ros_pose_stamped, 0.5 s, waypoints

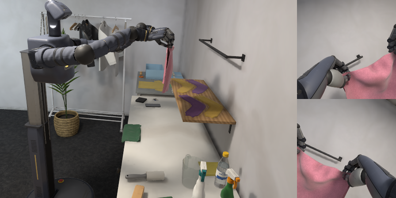R 745 -50 834, 66 27 -70, 73 -1 68, 0, tips 16 44 123, 21 57 126, 4 55 125, -12 56 120, -27 53 109. L 747 141 834, 65 -27 -71, -73 0 -68, 0, tips 17 -45 122, 21 -57 126, 4 -55 125, -12 -56 120, -27 -53 108. Base. Camera 787 -1481 1042, -9 93 -35, 99 12 6
right_pose: {position: {x: 0.7447, y: -0.0498, z: 0.8343}, orientation: {x: 0.619, y: 0.685, z: 0.346, w: 0.169}}
right_gripper: {position: 0.0000}
right_thumb: {thumb_x: 0.0160, thumb_y: 0.0439, thumb_z: 0.1225}
right_index: {index_x: 0.0214, index_y: 0.0574, index_z: 0.1257}
right_middle: {middle_x: 0.0035, middle_y: 0.0555, middle_z: 0.1247}
right_ring: {ring_x: -0.0121, ring_y: 0.0560, ring_z: 0.1201}
right_little: {little_x: -0.0274, little_y: 0.0527, little_z: 0.1090}
left_pose: {position: {x: 0.7465, y: 0.1408, z: 0.8337}, orientation: {x: -0.617, y: 0.688, z: -0.344, w: 0.167}}
left_gripper: {position: 0.0000}
left_thumb: {thumb_x: 0.0168, thumb_y: -0.0447, thumb_z: 0.1220}
left_index: {index_x: 0.0207, index_y: -0.0574, index_z: 0.1256}
left_middle: {middle_x: 0.0045, middle_y: -0.0555, middle_z: 0.1248}
left_ring: {ring_x: -0.0120, ring_y: -0.0560, ring_z: 0.1201}
left_little: {little_x: -0.0274, little_y: -0.0532, little_z: 0.1084}
base: {forward: 0.0000, left: 0.0000, turn_left: 0.000}

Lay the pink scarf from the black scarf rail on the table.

right_pose: {position: {x: 0.7449, y: -0.0493, z: 0.7057}, orientation: {x: 0.619, y: 0.685, z: 0.346, w: 0.169}}
right_thumb: {thumb_x: 0.0187, thumb_y: 0.0654, thumb_z: 0.1122}
right_index: {index_x: 0.0200, index_y: 0.0404, index_z: 0.1186}
right_middle: {middle_x: 0.0044, middle_y: 0.0501, middle_z: 0.1222}
right_ring: {ring_x: -0.0121, ring_y: 0.0558, ring_z: 0.1200}
left_pose: {position: {x: 0.7464, y: 0.1413, z: 0.7053}, orientation: {x: -0.617, y: 0.688, z: -0.345, w: 0.167}}
left_gripper: {position: 0.0006}
left_thumb: {thumb_x: 0.0179, thumb_y: -0.0646, thumb_z: 0.1120}
left_index: {index_x: 0.0198, index_y: -0.0407, index_z: 0.1187}
left_middle: {middle_x: 0.0043, middle_y: -0.0494, middle_z: 0.1216}
left_ring: {ring_x: -0.0118, ring_y: -0.0561, ring_z: 0.1200}
left_little: {little_x: -0.0275, little_y: -0.0533, little_z: 0.1084}
base: {forward: -0.0001, left: 0.0000, turn_left: 0.000}
